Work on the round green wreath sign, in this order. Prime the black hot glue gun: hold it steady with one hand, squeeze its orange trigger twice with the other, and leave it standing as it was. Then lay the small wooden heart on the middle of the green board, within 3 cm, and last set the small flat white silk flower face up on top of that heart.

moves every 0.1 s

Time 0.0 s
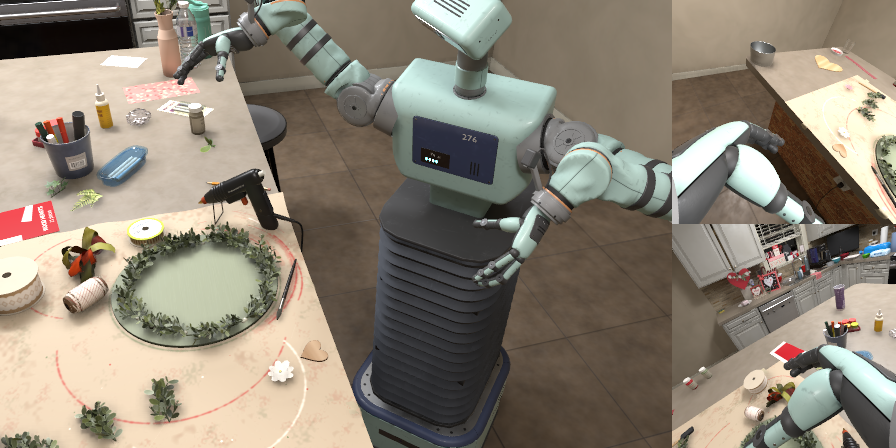C537 R439615511466549420416522550081t513490603i518589604m503590605e462609603 L558659446424557533508458590081t513510603i518411604m503411605e663650460

R501499501 L501499501
hold
R500499501e500497500 L500499501e499500500
Re500494501 Le500499501
Re500490502 L501499501e500497502
R501500502e500488502 L501500501e501496502
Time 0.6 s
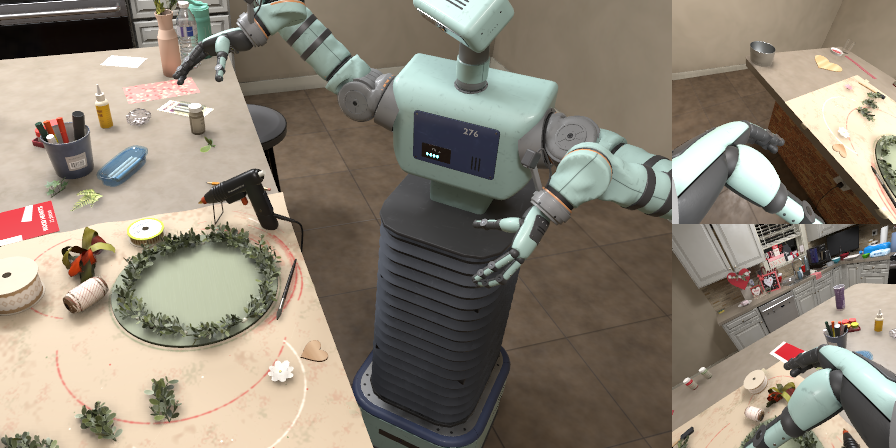C537 R439615510466549420416522550081t513490603i518589604m503590605e462607604 L558659446424557533508458590081t513510603i518411604m503411605e663649461

Re501485502 Le501496503
Re501483502 Le500495503
Re501481502 Le501494504
Re502480502 Le501494504
Re502480501 Le501494504
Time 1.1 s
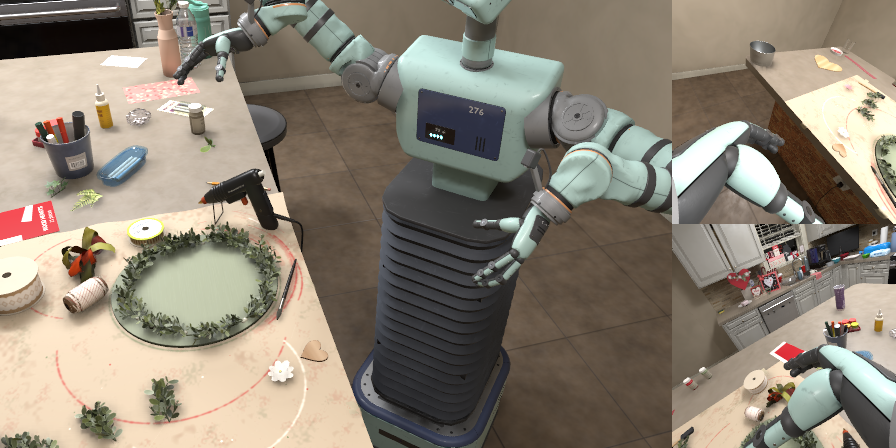C537 R439615510465549420416522550081t513490603i518589604m503590605e463597605 L558659446424557533508458590081t513510603i518411604m503411605e664646463

Re502480500 Le501494504
Re502479500 Le500494505
Re502479500 Le500494505
Re502479499 Le500494505
Re501479498 Le500494505
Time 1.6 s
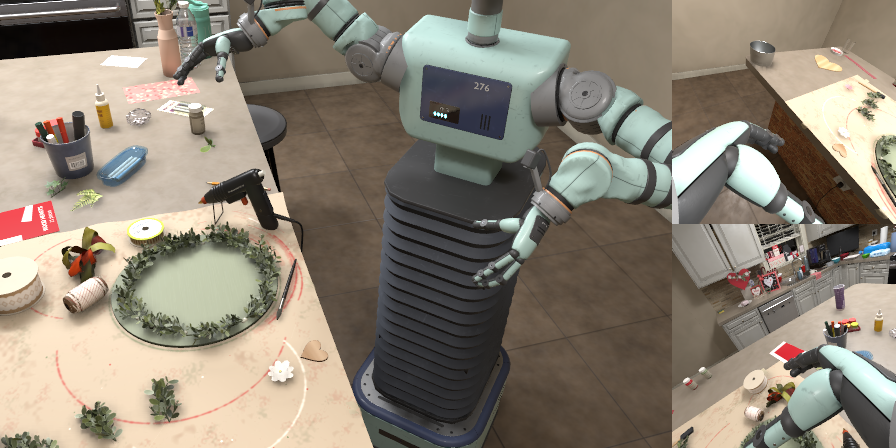C537 R439615510465549420416522550081t513490603i518589604m503590605e464586606 L558659446424557533508458590081t513510603i518411604m503411605e664642466

Re501478497 Le500493505
Re501480497 L501498501e500494505
R501498502e501484498 Le500496504
Re501489498 Le499496503
L500498501
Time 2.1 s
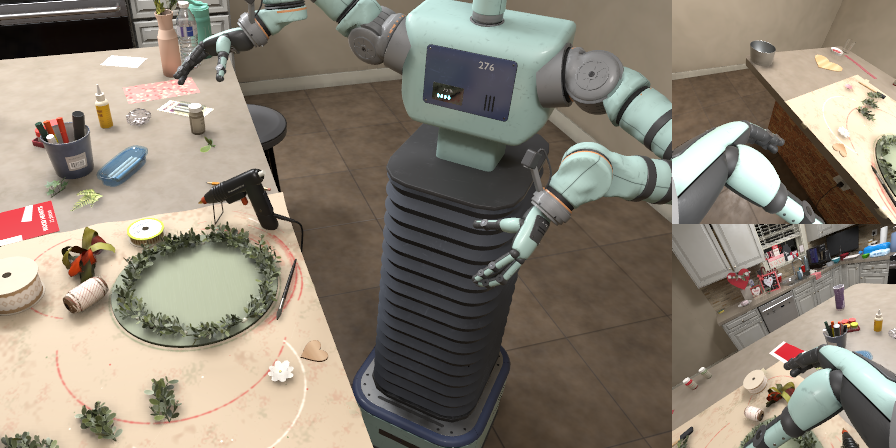C537 R439615511466549420416522550081t513490603i518589604m503590605e464576605 L558659446424557533508458590081t513510603i518411604m503411605e665639468

Re501495499 Le499498501
hold
hold
hold
hold
hold
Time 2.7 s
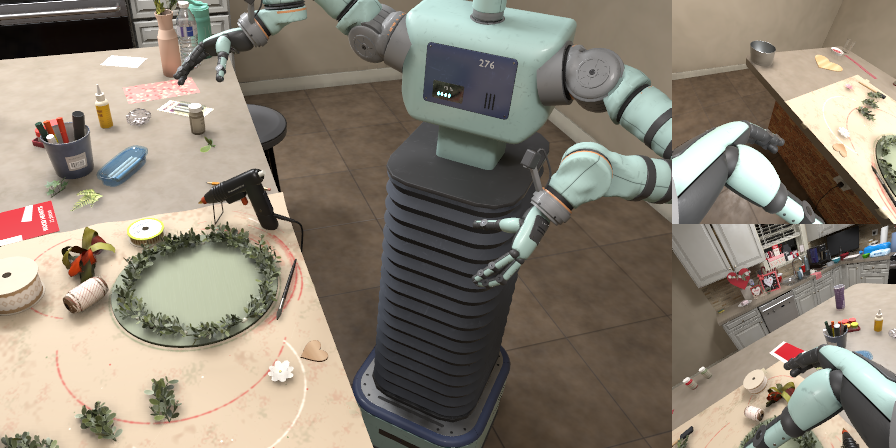C537 R439615511466549420416522550081t513490603i518589604m503590605e464575604 L558659446424557533508458590081t513510603i518411604m503411605e665638469

R500503506499498500500 L487495508493504504500
R500509511498497499500 L472493516486509508500
R499514516498496498500 L462491523481512510500
R499517518498494498500 L458490526478513511500
R499519519497493498500 L457490528477515511500
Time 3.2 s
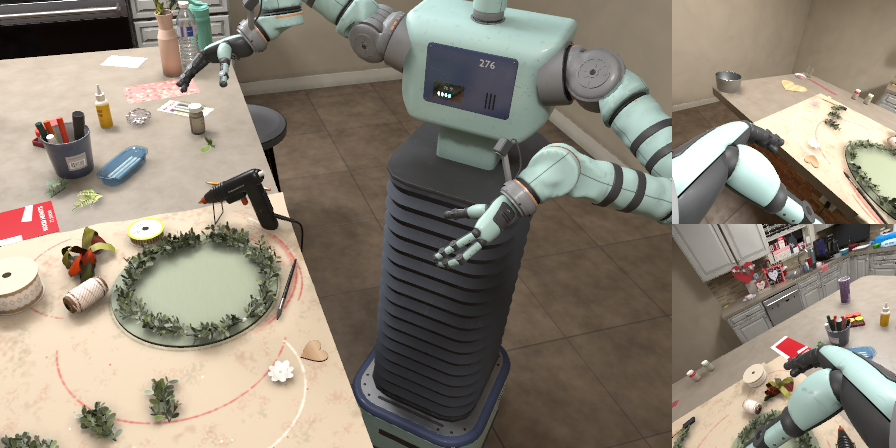C537 R439621516472548417413525543081t513490603i518589604m503590605e459586614 L542656454422555531528486595081t513510603i518411604m503410605e654649467

R500520520497493498500 L459490528476515510500
R501521520497494498500e489568527 L461490528476515510500
R501520519497494498500 L463491529476515509500
R501520520498493498500 L465492530476515507500
R502520520498493499500 L467493530476515507500
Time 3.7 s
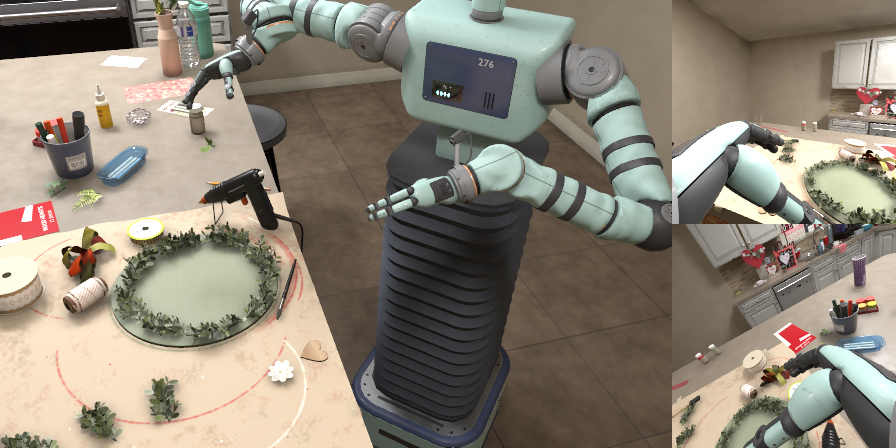C537 R439633527486544411410531530081t513490603i518589604m503590605e455622629 L519652469423557527553534578081t513510603i518411604m503410605e635660466

R501520520497494499500 L468493530475516507500
R501520519497494498500 L469493530475516506500
R501520519497494498500 L471493531476515505500
R502521518497493498500 L473495531476515505500
R503521517497493498500 L475496531476516505500
